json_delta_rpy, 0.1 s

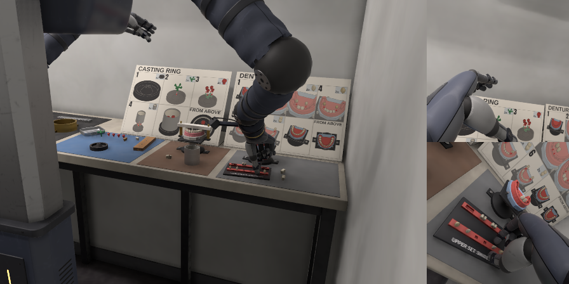R 357 -399 23, -1 -19 -98, 100 -5 0, 7, tips 15 31 124, 15 63 126, 6 43 74, -10 40 66, -21 39 60. L 561 35 395, 39 -74 -55, -92 -26 -29, 96, tips 15 12 123, 21 -106 124, 4 -106 125, -13 -107 122, -28 -104 102. Base. Camera -594 -497 410, 92 23 -31, 25 -97 3

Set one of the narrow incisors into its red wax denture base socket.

{"right": {"grip": 0.06, "thumb": {"thumb_x": 0.0, "thumb_y": 1.2, "thumb_z": 0.0}, "index": {"index_x": 0.6, "index_y": -2.9, "index_z": -0.5}}}
